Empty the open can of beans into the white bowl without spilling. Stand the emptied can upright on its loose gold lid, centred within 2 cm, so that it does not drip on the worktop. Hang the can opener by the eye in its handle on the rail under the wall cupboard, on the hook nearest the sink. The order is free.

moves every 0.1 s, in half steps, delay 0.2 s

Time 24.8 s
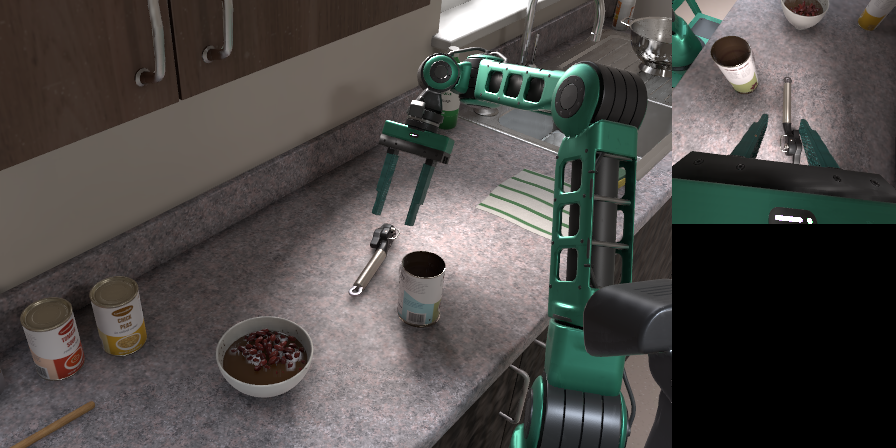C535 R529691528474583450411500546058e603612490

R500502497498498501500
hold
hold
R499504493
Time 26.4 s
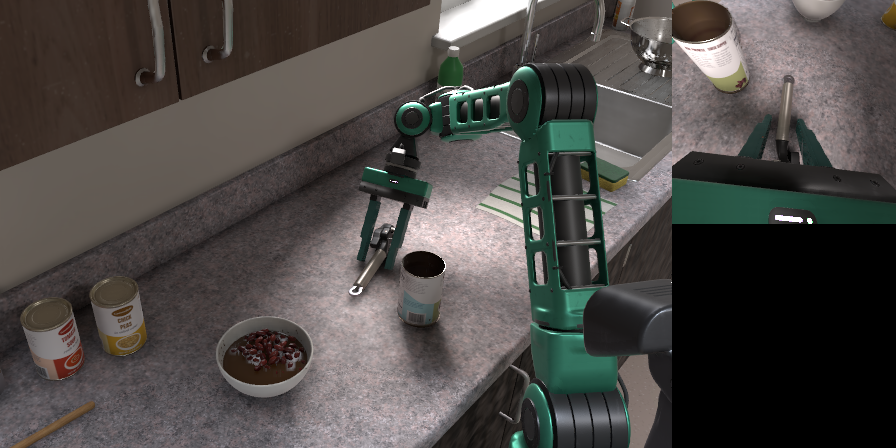C535 R523709517475581447410500543046e584605483

R500498497501500502461
hold
R503498498
hold
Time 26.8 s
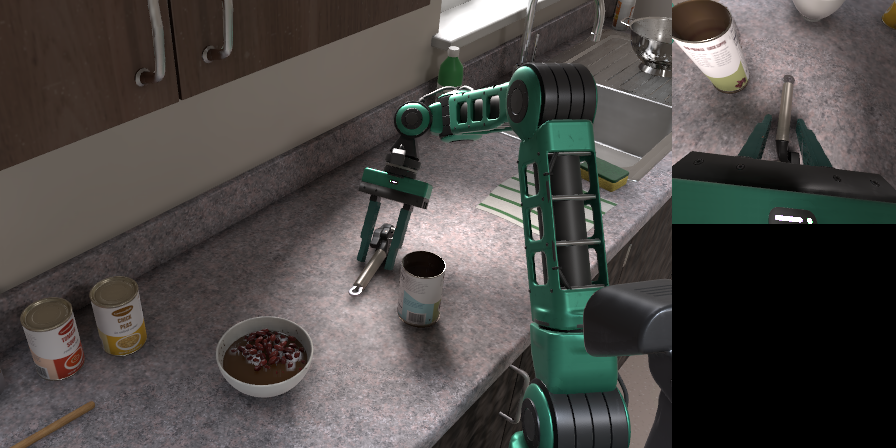C535 R523709517475581447410500543046e583605482

hold
hold
hold
hold
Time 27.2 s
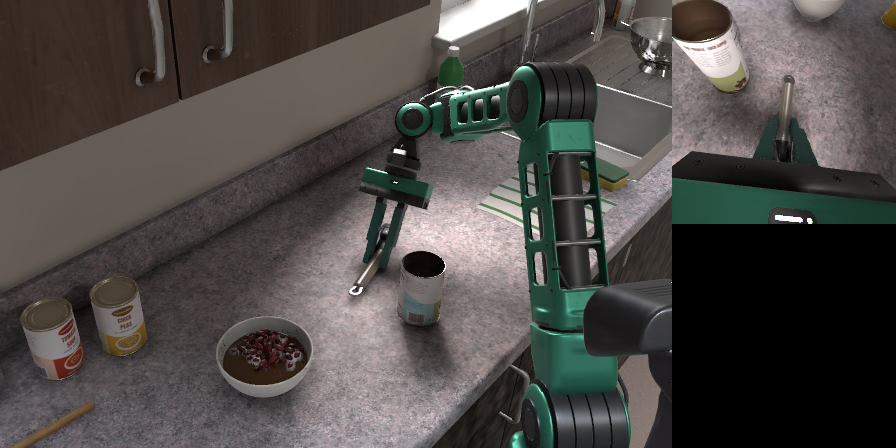C535 R523709517474581447410499543021e583605482

R502490499505502496500
R501480502509506493500
R500462503520514487500
R498444504528520484500
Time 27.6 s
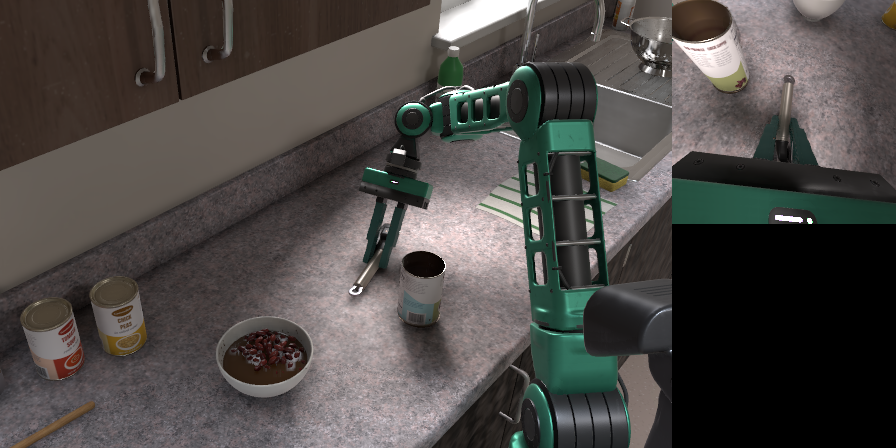C535 R523709517475582448410500543021e583604481

R484426499533526484500
R469422493531532488500
R446424479523536497500
R424428468513538510500
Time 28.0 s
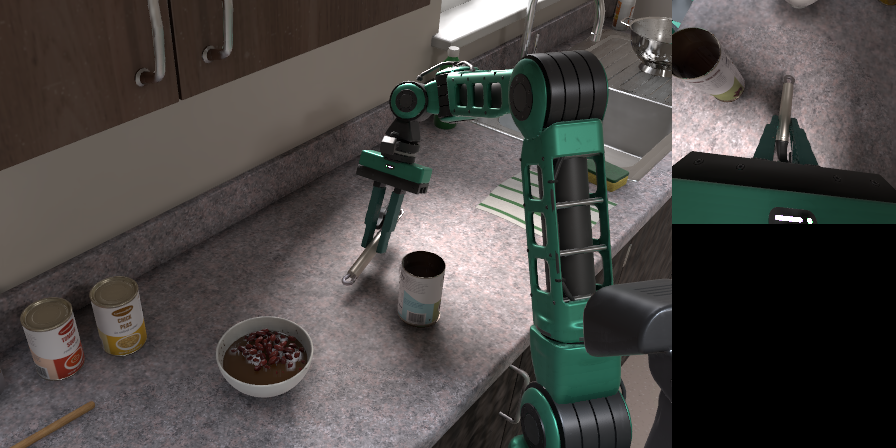C535 R521698518478592467417500556021e579593461

R408438460500538523500
R399448455491534535500
R395454453486532541500
R394454451483532543500
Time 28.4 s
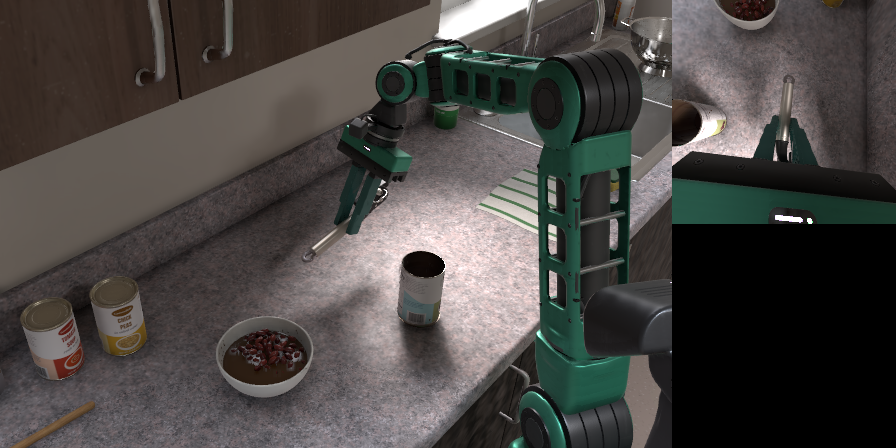C535 R503682511463592484439489578021e581585441

R396456454483530543500
R399456455486530544500
R399456455486532544500
R401456458486530544500
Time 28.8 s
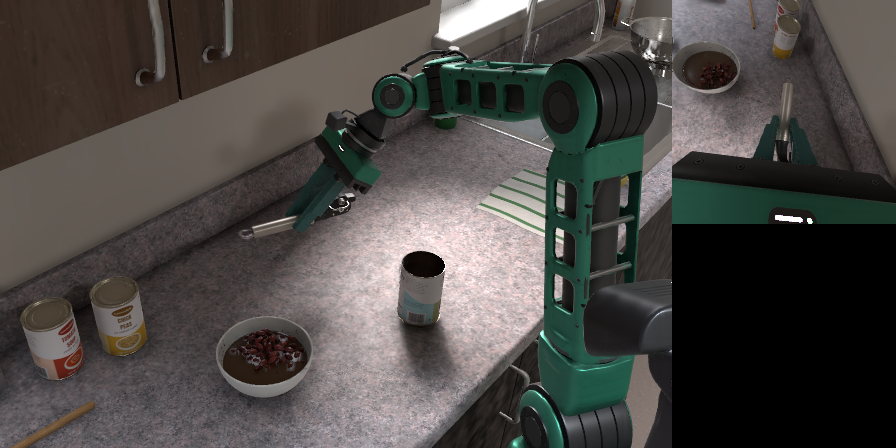C535 R480673502434574487463483592021e582584435

R400454456486530544500
R399450455486532544500
R402446455486534541500
R411444458485536537500
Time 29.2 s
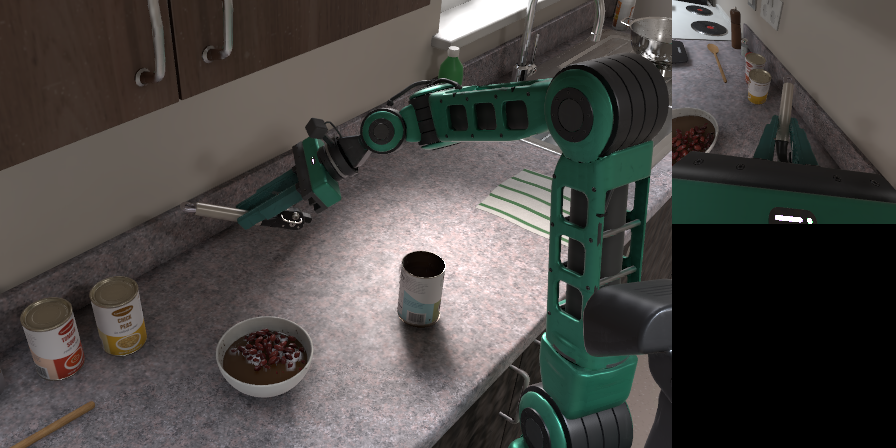C535 R458664493413549499490486598021e582583429

R422432455488538530500
R441424457490538520500
R461416459492538509500
R480414465494538502500
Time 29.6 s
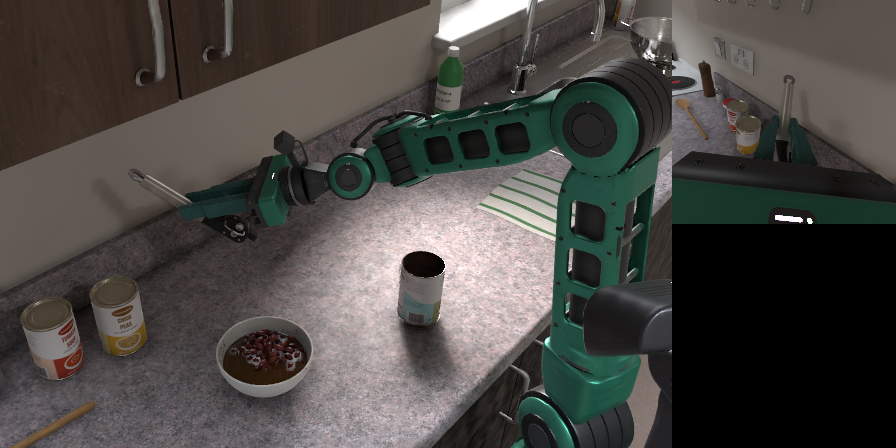C535 R439652484406528519519496598021e583582418

R494416469495536496500
R504428476495530491500
R508450484497520492500
R507468489499514496500
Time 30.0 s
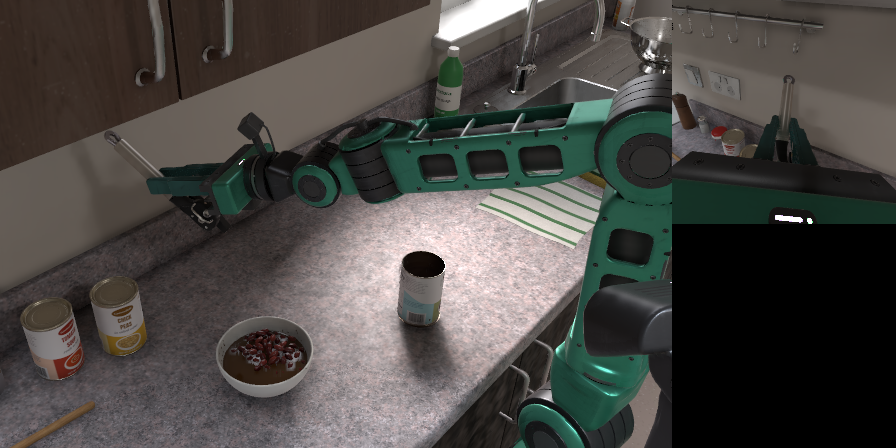C535 R435635478414530542544501590021e590582407

R504484495499506498500
hold
R503496500500500500500
hold
